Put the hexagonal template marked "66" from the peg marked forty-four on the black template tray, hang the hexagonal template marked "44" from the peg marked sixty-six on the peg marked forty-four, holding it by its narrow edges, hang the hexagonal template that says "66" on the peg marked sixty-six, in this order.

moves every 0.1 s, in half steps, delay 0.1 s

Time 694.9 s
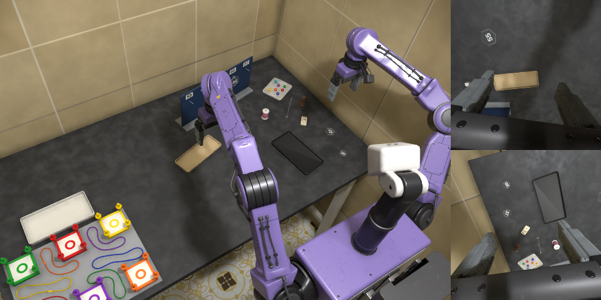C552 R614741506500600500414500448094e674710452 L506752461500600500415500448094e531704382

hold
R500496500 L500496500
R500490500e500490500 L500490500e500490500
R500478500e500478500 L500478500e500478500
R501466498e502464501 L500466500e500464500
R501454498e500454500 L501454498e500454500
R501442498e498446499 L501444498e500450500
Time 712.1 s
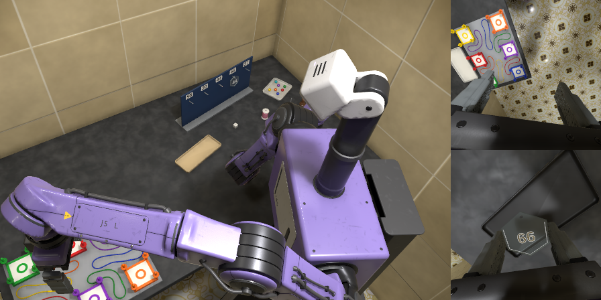C552 R594805494500600500484500599065e532769440 L437694328500600500506500400094e519646313

R498550499e529512458
R498542499502502501500e522508469
R500532500e520506475
R500524500e521506477
R500518500500500500500e523506479
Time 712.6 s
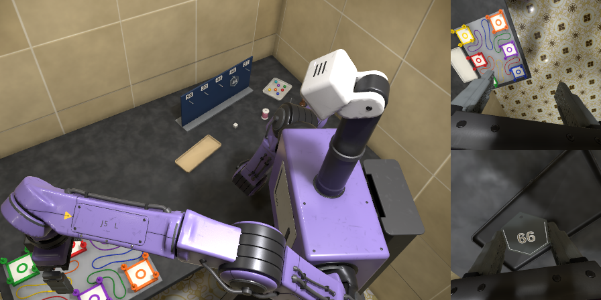C552 R593814494500600500485500599065e537771433 L437694328500600500506500400094e519645313

R500512500e522506483
Re514504487
hold
hold
hold
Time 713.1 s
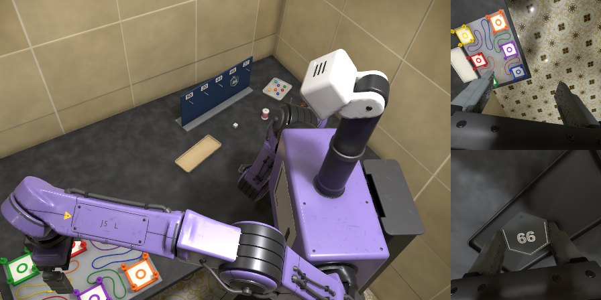C552 R594816494500600500485500599065e539771430 L437694328500600500506500400094e519645313

R500500500
R500498500500500500510
hold
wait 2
R500498500
R500492500
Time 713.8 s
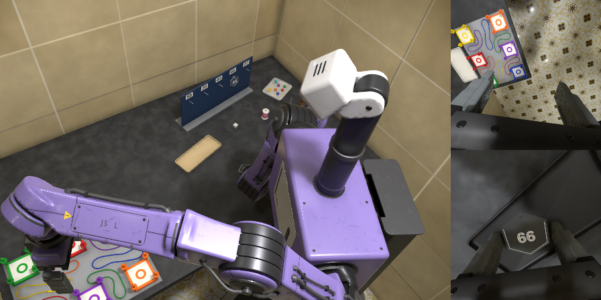C552 R594816494500600500485500599075e539771431 L437694328500600500506500400094e519645313

R500482500
R495468503501502504500
R488456511502504509500
R474452524505510518500
R460456536509514526500
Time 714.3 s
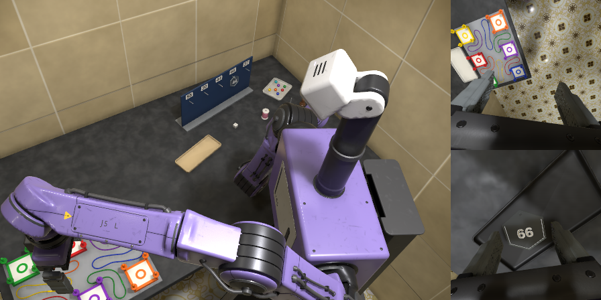C552 R592809496496600502487498599075e535770437 L437694328500600500506500400094e519645313

R449462548511518534500
R443468552512520539500
R442470556513522541500
R440472556513522541478
R440472556515522542500
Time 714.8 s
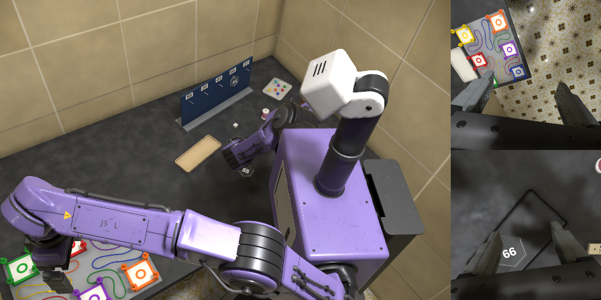C552 R581802506471595513503487599058e525761457 L437694328500600500506500400094e519645313

R440474556515522542500
R440474556515522542500
R441474558513522541500
R441474558513522541500e482444555
R441476560513522541500e487448546
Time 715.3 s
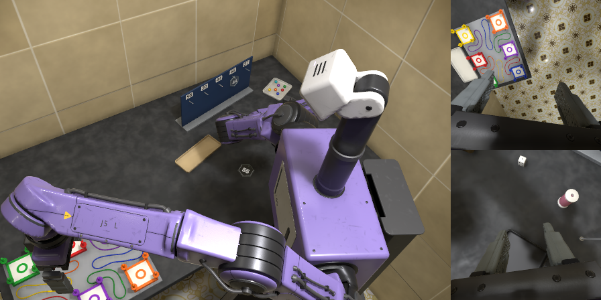C552 R568797518448580529523481595053e519748472 L437694328500600500506500400094e519645313

R441476558515522542500e488452540
R441476560515522542500e490454535
R443478560515522542500
R442478562515522542500
R442478564515522542500
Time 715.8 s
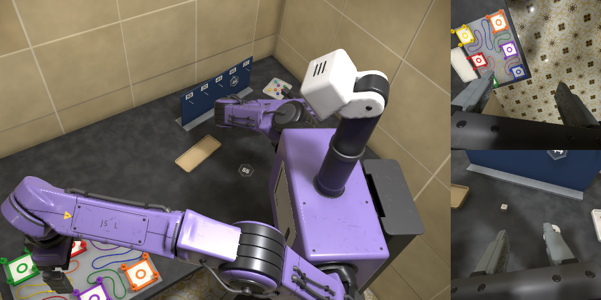C552 R556792531433559546544481588053e517739478 L437694328500600500506500400094e519645313

R442476564515522542500
R441476566515522542500
R441478568513522541500
R442478571513522541500
R441478573513524541500
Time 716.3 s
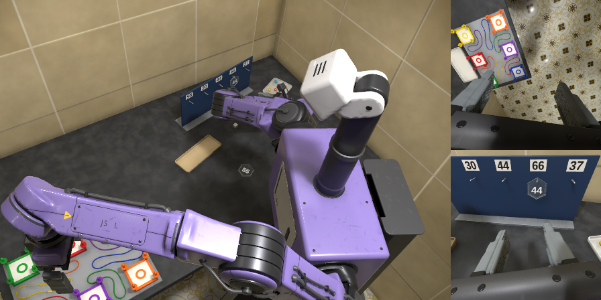C552 R543787547428529563563490577053e515734480 L437694328500600500506500400094e519645313

R444478571513522541500
R449480568514520537500
R459484555510516530500
R472488540507512521500
R486492521503508511500
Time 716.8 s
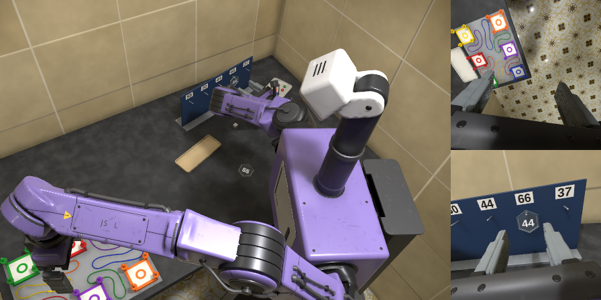C552 R535784558431509572572499569053e514732481 L437694328500600500506500400094e519645313

R493496508
hold
hold
hold
R491504508
R482510520501500498500
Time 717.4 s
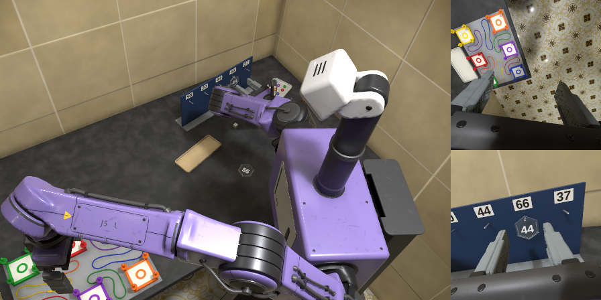C552 R534784559433507574574500567053e513732481 L437694328500600500506500400094e519645313

R470516533499500498500
R464518539
R464516537499500498500
R470510531499500498500
R479506521
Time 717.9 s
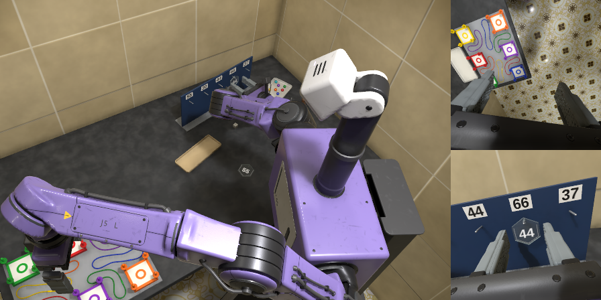C552 R527787566432508573574500568053e514734480 L437694328500600500506500400094e519645313

R488502513
R494500507
R497500503
hold
hold
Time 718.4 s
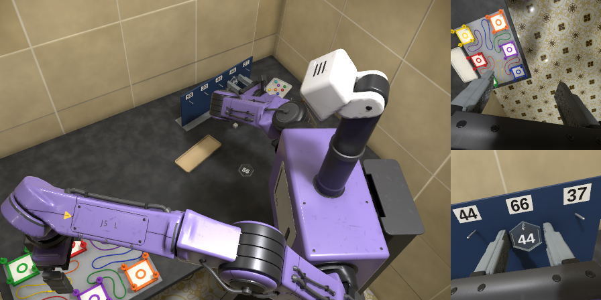C552 R525787569433509573574500568053e514734479 L437694328500600500506500400094e519645313

hold
R500500500500500500460
R500500500500500500460
R500500500500500500490
R500500500500500500490
R502498499500500500490
R503498497
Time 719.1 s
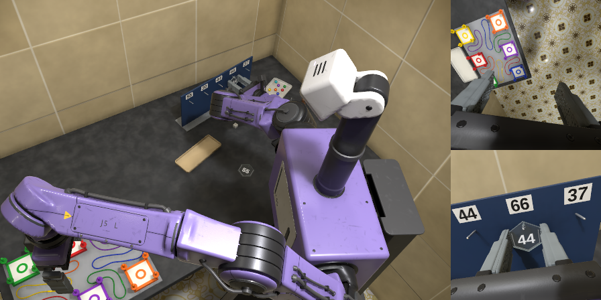C552 R525787569433509573574500568043e514734479 L437694328500600500506500400094e519645313

R506496493
R512496489
R518494480
R522494475e497490503
R520494468e495488503
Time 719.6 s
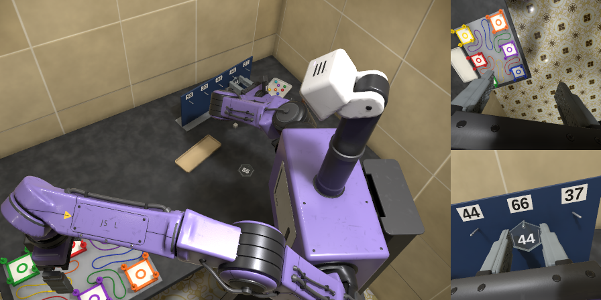C552 R528787566433509573574500568043e513734479 L437694328500600500506500400094e519645313

R505494462500500500500
R486496454499500498500
R461498449497500497500
R445500446495500496500
R439500451497498497500
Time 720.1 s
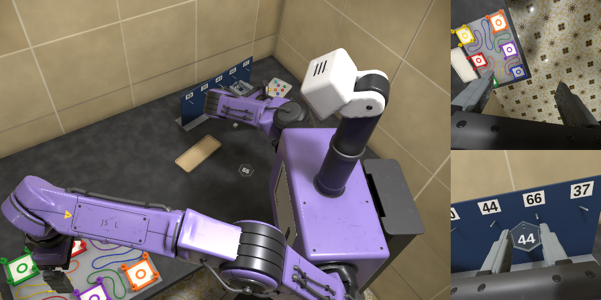C552 R523786556433512573574500567043e507730475 L437694328500600500506500400094e519645313

R445500459497498497500
R460500472
R474500482
hold
hold
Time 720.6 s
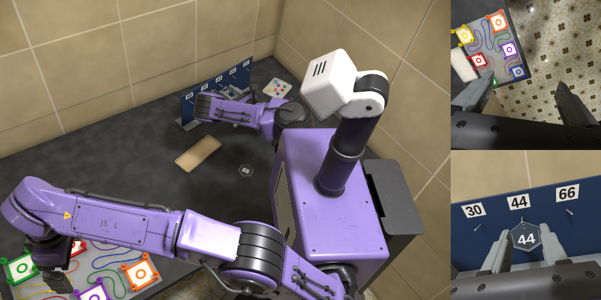C552 R516786551433513573573500568043e501727469 L437694328500600500506500400094e519645313

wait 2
R498502501
R496502505501500498500
R494502507
R491502510
R489502509
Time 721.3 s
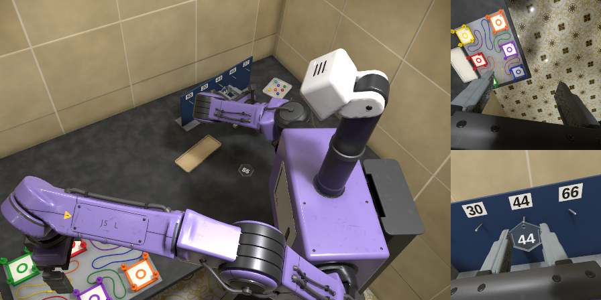C552 R515786552433514573573499568043e501727469 L437694328500600500506500400094e519645313

R488502511
R488502511
R488502513
R488502513
R488502513
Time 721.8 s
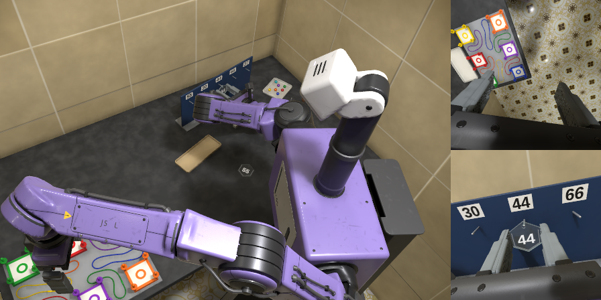C552 R512787554433514573573499568043e501728469 L437694328500600500506500400094e519645313

R491502510
R493500508
R497500503
hold
hold
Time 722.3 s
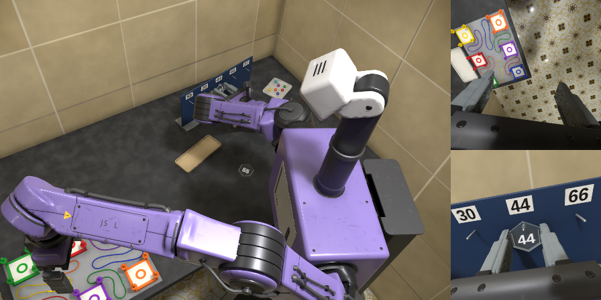C552 R511787556433514573573499568043e501728469 L437694328500600500506500400094e519645313

R500500500500500500510
hold
hold
hold
hold
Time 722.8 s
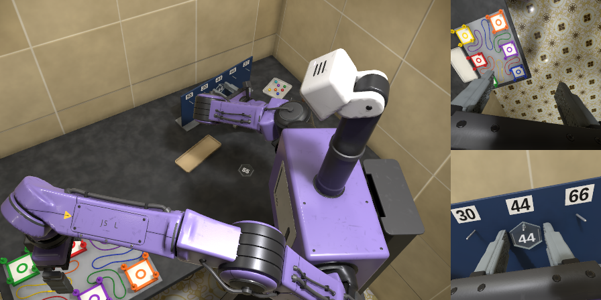C552 R511787556433514573573499568053e501728469 L437694328500600500506500400094e519645313

R504498495
R509498490e499492504
R521496477
R535496466499498496500
R550498456495494488500
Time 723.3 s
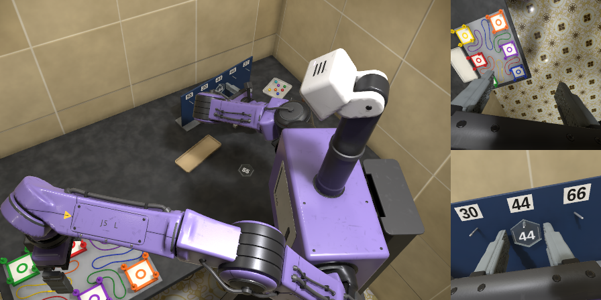C552 R515787552433515573573498568053e501727469 L437694328500600500506500400094e519645313

R561504449492488479500
R568510445490482470500
R573512444487478465500
R574514445486476461500
R576514445485476458522
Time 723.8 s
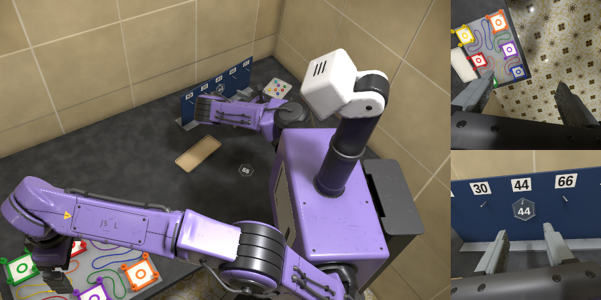C552 R527788542430533563564490576053e502730469 L437694328500600500506500400094e519645313

R576514445485476458500
R576512445487476459500
R576512445486476461500
R576512445486476461500
R576512445485476458500
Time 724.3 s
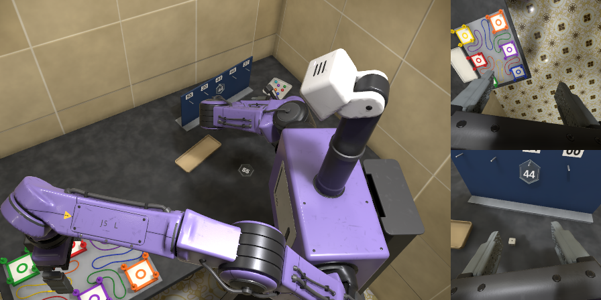C552 R543791530434559547546482587075e506736470 L437694328500600500506500400094e519645313

R576512445485478458500
R576512445485478458500
R576512445485478460500
R576514445485476460500
R578514446487476459500
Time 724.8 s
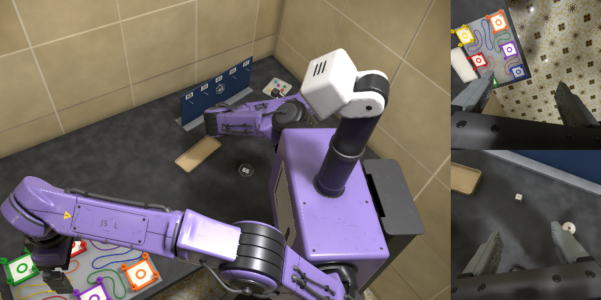C552 R560794518450582528524482595075e510743468 L437694328500600500506500400094e519645313

R578514446487476459500
R579516444485476458500
R581516444485478460500
R581520444485478460500
R583522445487478459500
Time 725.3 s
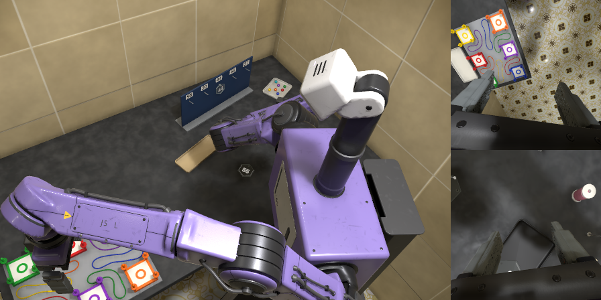C552 R574797507470594514505487599075e517754460 L437694328500600500506500400094e519645313

R583524443487476459500
R583524445486478461500
R578524448488480463500
R562522458489484472500
R544516469493488479500
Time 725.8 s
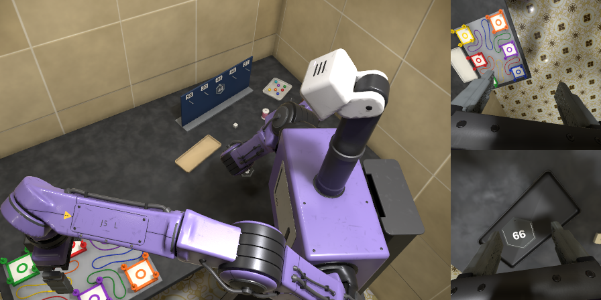C552 R590802496495600502487498599075e528766446 L437694328500600500506500400094e519645313

hold
R510504493
hold
hold
hold
R500510500
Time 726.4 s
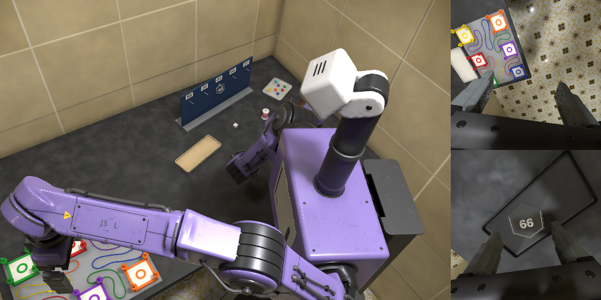C552 R594803494500600500485500599075e530767442 L437694328500600500506500400094e519645313

R500522500500498500500
R500538500e528516462
R500546500e540520449
R500544500500498500500e539518451
R501538498
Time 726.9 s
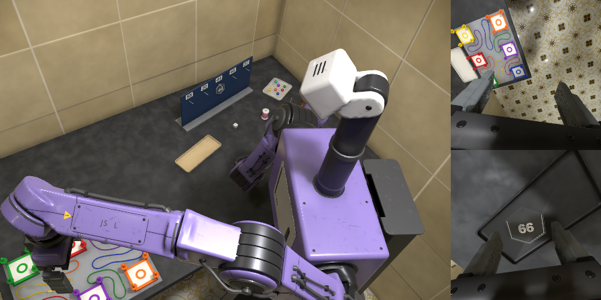C552 R594810494500600500484500599075e535770435 L437694328500600500507500400094e519645313

R500530500500498500500
R500526500
R500518500
R500514500
hold
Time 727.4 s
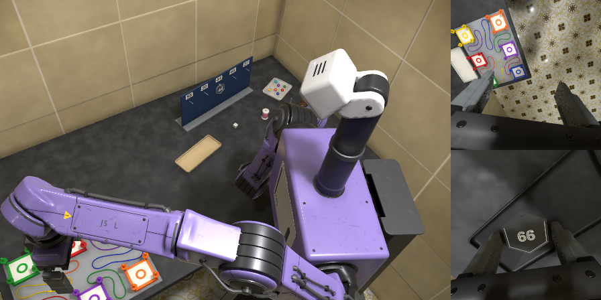C552 R593816494500600500483500598075e538771432 L437694328500600500506500400094e519645313

hold
hold
R500500500500500500460
R500500500500500500460
R500500500500500500460
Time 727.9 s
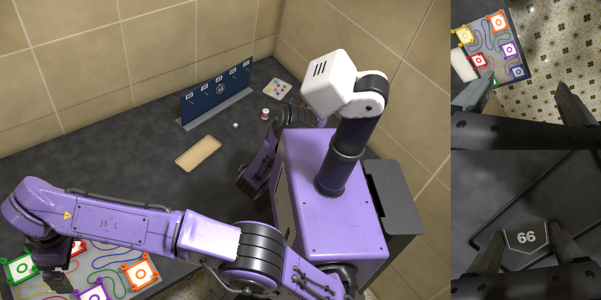C552 R593816494500600500483500598065e538771432 L437694328500600500506500400094e519645313

R500500500500500500490
R500498500500500500490
R500494500500500500490
R500484500
R497468503501502502500
R489454509503504505500
R472450523504508514500
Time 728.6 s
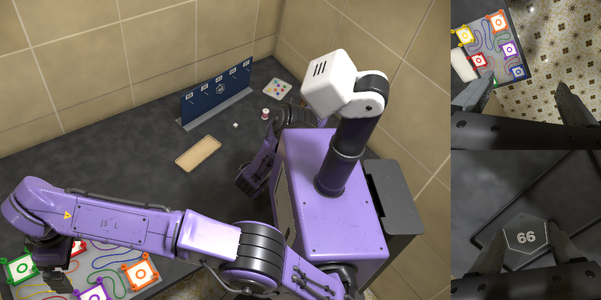C552 R593813494500600500483500599065e536770434 L437694328500600500506500400094e519645313

R455452539508514523500
R438458555509518532500
R430460563512522539500
R427464566511522541500
R426466568513524541500
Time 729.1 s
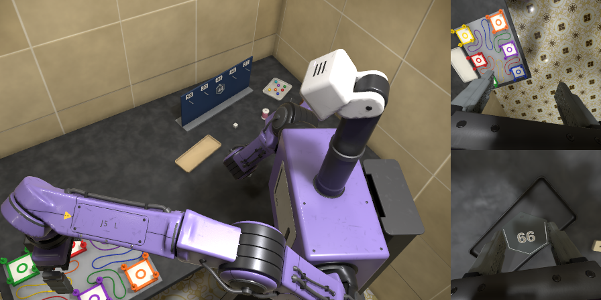C552 R583803504482598508495491599065e525762453 L437694328500600500506500400094e519645313

R426470568513524541500
R428470569513524541500
R430472567513524541500
R430474567515524542500e475448549
R432476568515524542500e479454538
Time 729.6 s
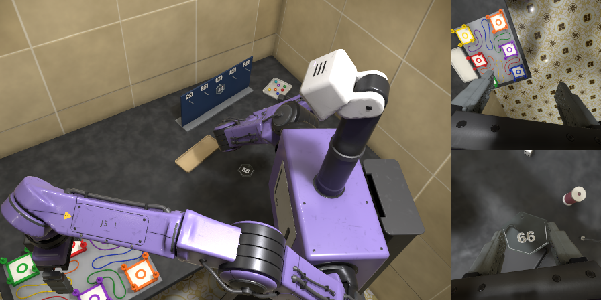C552 R568797518457587522516483597065e517750467 L437694328500600500506500400094e519645313

R432478568515524542500
R435478566513524541500
R437480567513524541500
R439482568513524541500
R439484568515524542500
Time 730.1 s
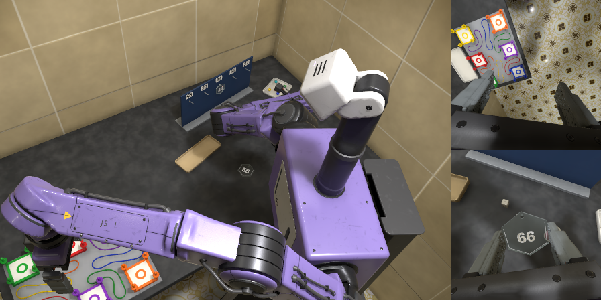C552 R554793532439569539537482591065e514742473 L437694328500600500506500400094e519645313

R441486566515524540500
R443488567515524540500
R445490567514524539500
R445492567513524541500
R448494566513524541500
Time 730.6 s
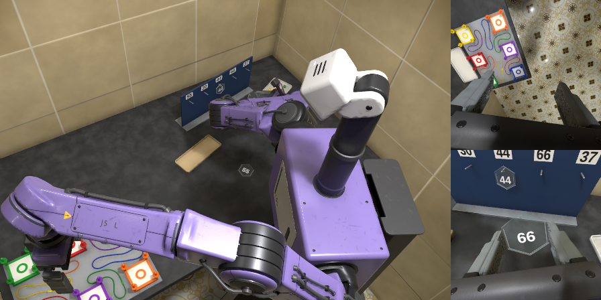C552 R542790546430544556557487581065e513738475 L437694328500600500506500400094e519645313

R450494565514524539500
R456496560512524537500
R462496553511522532500
R472498540509516526500
R482498526506510516500
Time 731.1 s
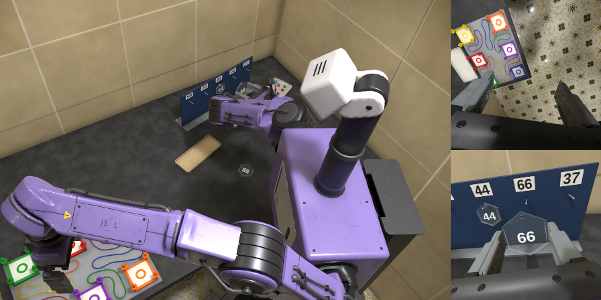C552 R533789559431520570571497570065e513737477 L437694328500600500506500400094e519645313

R492500514
hold
hold
hold
R498500501
R494500505
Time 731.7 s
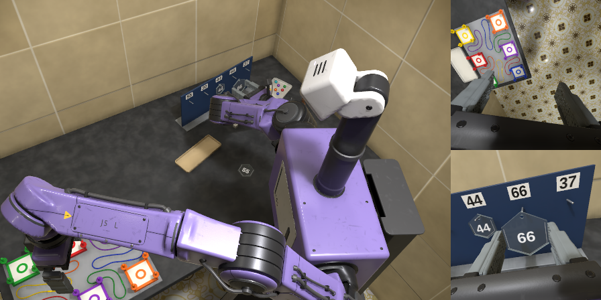C552 R531789562433515573573500568065e513737477 L437694328500600500506500400094e519645313

R490502512
R487502515
R485502516
R483502516
R485502516502502501500
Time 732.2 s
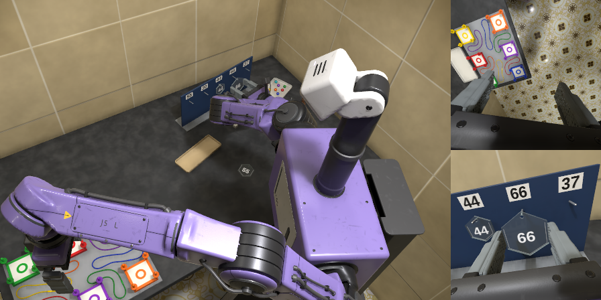C552 R529790565433515572573500568065e513737477 L437694328500600500506500400094e519645313

R485504514
R488502513
R491502510
hold
hold
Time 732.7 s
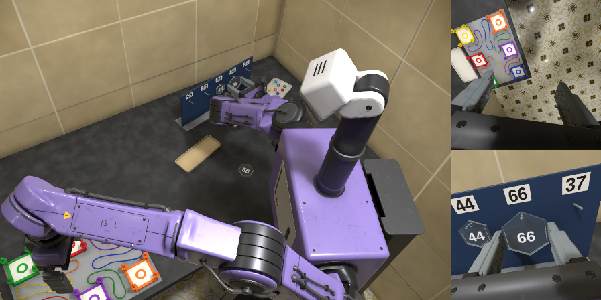C552 R526790567433514573574499568065e513738477 L437694328500600500506500400094e519645313

hold
hold
R500500500500500500510
hold
hold
hold
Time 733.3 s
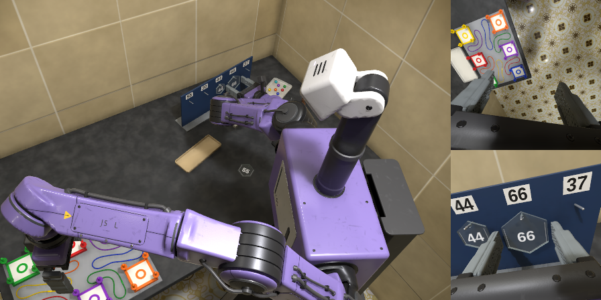C552 R526790568433514573574499568075e513738477 L437694328500600500506500400094e519645313

R503498497
R506498495
R512496489
R518494480
R528490469
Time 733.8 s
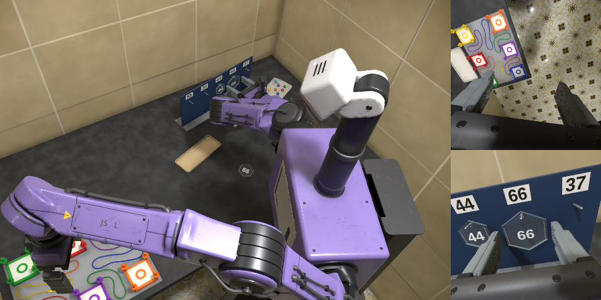C552 R527790567433514573574499567075e513737476 L437694328500600500506500400094e519645313

R536482461
R543472454e493482508
R546464451
R543462454
R533466464
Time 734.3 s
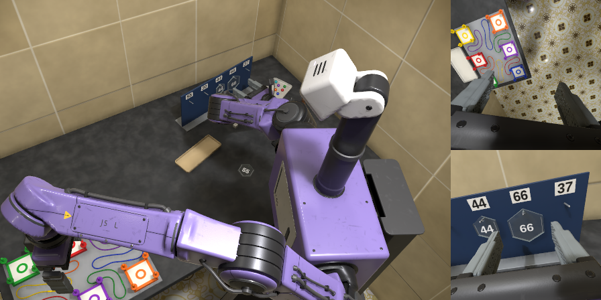C552 R536784557434514573574499567075e511734477 L437694328500600500506500400094e519645313

R524476476
hold
hold
hold
hold
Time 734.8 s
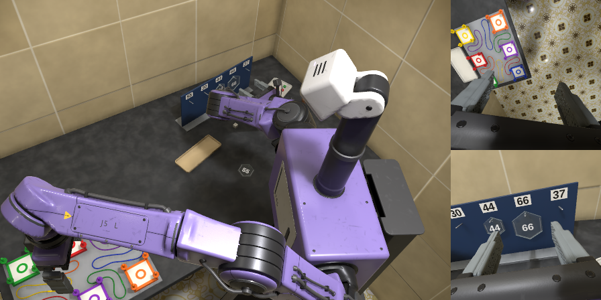C552 R539782554433514573574499567075e511733478 L437694328500600500506500400094e519645313

hold
hold
hold
hold
hold
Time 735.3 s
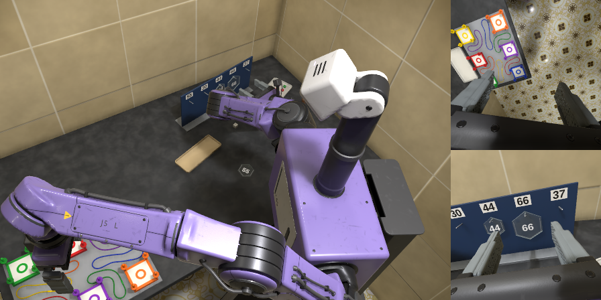C552 R539782554433514573574499568075e511733478 L437694328500600500506500400094e519645313

hold
hold
hold
hold
hold
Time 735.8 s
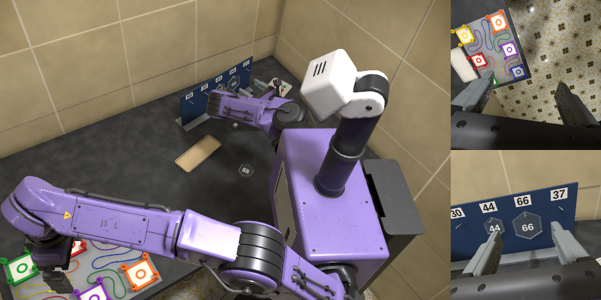C552 R539782554433514573574499568075e511733478 L437694328500600500506500400094e519645313

done
